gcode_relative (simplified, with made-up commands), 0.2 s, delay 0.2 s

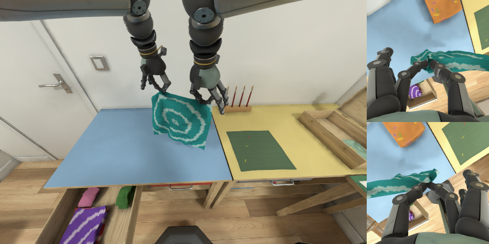R 523 -89 1154, 20 -12 -97, -50 -87 1, 0, tips 0 -11 146, 23 78 145, 0 6 148, -23 78 145. L 620 80 1153, 21 -12 -97, -50 -87 0, 0, tips 0 13 145, 23 -77 145, 0 -5 147, -23 -87 142. Base. Camera 139 -3 1411, 72 -2 -69, -3 -100 0

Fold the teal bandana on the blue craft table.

T1 G91 G1 X0.5 Y0.9 Z-0.2 A0.0 B0.0 C0.0 S0.3
T2 G91 G1 X0.5 Y0.9 Z-0.3
M100 (base) -0.2 60.2 0.0
